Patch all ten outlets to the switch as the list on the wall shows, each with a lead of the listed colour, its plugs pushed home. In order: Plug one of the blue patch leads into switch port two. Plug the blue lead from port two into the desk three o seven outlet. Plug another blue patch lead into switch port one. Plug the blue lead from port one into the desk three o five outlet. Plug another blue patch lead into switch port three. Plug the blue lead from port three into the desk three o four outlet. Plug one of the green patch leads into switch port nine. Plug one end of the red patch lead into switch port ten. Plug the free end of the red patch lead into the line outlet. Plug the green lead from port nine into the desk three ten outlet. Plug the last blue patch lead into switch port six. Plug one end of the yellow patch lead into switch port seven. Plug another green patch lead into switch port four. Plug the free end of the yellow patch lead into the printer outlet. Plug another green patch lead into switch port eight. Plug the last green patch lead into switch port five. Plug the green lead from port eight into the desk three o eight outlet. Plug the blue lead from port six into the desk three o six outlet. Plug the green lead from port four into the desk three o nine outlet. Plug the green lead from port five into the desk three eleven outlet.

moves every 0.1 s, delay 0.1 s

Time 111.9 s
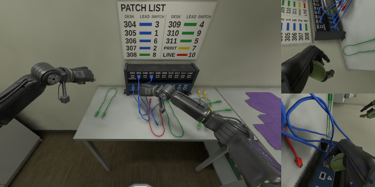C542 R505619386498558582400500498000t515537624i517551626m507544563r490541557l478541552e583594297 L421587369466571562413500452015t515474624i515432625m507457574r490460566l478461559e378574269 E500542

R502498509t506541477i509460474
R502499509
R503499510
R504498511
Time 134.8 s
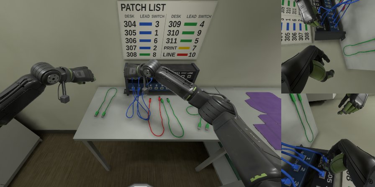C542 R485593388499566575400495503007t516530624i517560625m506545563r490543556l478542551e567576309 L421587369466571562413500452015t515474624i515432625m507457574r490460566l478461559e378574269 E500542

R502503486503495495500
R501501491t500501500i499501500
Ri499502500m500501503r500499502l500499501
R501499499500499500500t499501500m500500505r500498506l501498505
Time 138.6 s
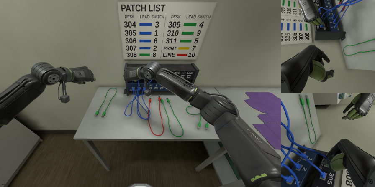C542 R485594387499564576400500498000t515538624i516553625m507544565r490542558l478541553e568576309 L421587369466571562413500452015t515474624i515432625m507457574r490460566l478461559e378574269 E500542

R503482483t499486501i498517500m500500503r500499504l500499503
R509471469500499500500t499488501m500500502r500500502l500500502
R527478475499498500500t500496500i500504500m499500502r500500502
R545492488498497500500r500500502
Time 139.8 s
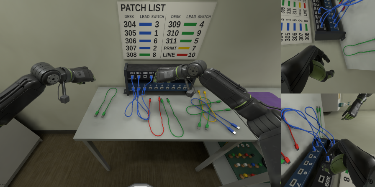C542 R530594377491569572401500489015t515525624i515569625m506543574r490540566l478540559e605578291 L421587369466571562413500452015t515474624i515432625m507457574r490460566l479461559e378574269 E500542

R530543498499499500500
R528543498499498500500
R528543498499498500500
R526542500499499500500
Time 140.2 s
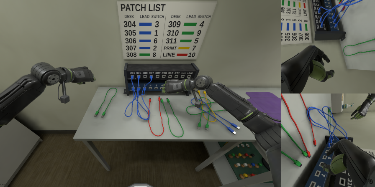C542 R543613377490570571401500486015t515525624i515569625m506543574r490540566l478540559e608586283 L421587369466571562413500452015t515474624i515432625m507457574r490460566l478461559e378574269 E500542

R516538504499499500500
R504531508
R500517506
hold
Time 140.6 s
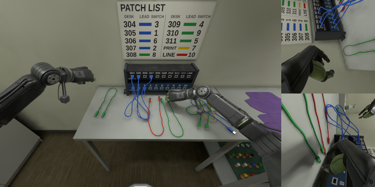C542 R549630379489571570401499485015t515525624i515569625m506543574r490540566l478540559e605591283 L421587369466571562413500452015t515474624i515432625m507457574r490460566l478461559e378574269 E500542

hold
hold
R500499499
Re501497502
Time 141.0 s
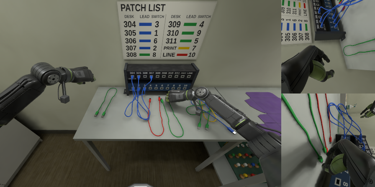C542 R549629379489571570401500485015t515525624i515569625m506543574r490540566l478540559e605591283 L421587369466570562413500452015t515474624i515432625m507457574r490460566l478461559e378574269 E500542

hold
hold
R500504501
R499510503
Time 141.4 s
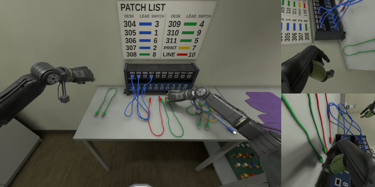C542 R549630380489571570401500485015t515525624i515569625m506543574r490540566l478540559e605591284 L421587369466571562413500452015t515474624i515432625m507457574r490460566l478461559e378574269 E500542

R498512503
R498511503
R499506501
hold
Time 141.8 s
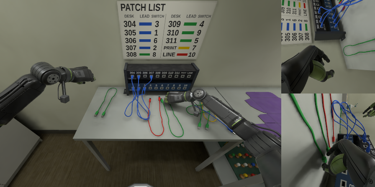C542 R548635381489571570401500485015t515525624i515569625m506543574r490540566l478540559e603593284 L421587369466571562413500452015t515474624i515432625m507457574r490460566l478461559e378574269 E500542

R501499499
hold
R500499499t500505500i500496500
hold
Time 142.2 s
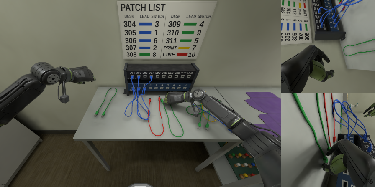C542 R548635381489571570401500485015t515526624i515569625m506543574r490540566l478540559e603593284 L421587369466571562413500452015t515474624i515432625m507457574r490460566l478461559e378574269 E500542

Rt500505500
Rt500504500i500496500
Rt500504500i500496500
Rt500504500i500496500
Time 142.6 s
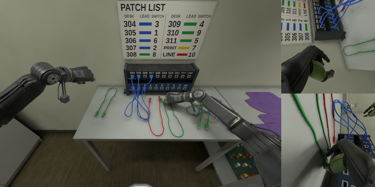C542 R548635381489571570401500485006t515532624i515563625m506543574r490540566l478540559e603593284 L421587369466571562413500452015t515474624i515432625m507457574r490460566l478461559e378574269 E500542

Rt500505500i500496500
Rt500505500i500496500
Rt500501500i500499500
Rt501507498i501493498m500500499r500500499
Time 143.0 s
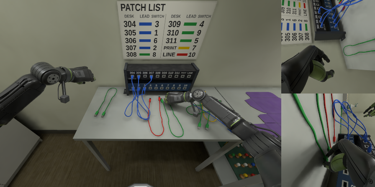C542 R548635381489571570401500485003t515534625i515561626m506543574r490540566l478540559e603593284 L421587369466571562413500452015t515474624i515432625m507457574r490460566l478461559e378574269 E500542

Rt501513495i502487495m500500497r500500497l501500498
Rt502518493i503482493
Rm500500497r500500497l501501497
Rt502518493m500500497r500500497
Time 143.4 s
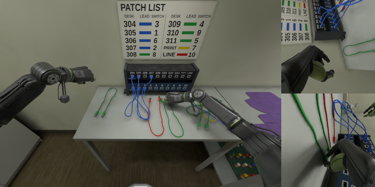C542 R548635381489571570401500485000t515536624i516560625m506544571r490540563l479540557e603593284 L421587369466571562413500452015t515474624i515432625m507457574r490460566l478461559e378574269 E500542

Ri503483494m500500497l501500498
Rm500500497r500500497l500500498
hold
R501496498t502517494i503482493m500500497r500501497l500500498
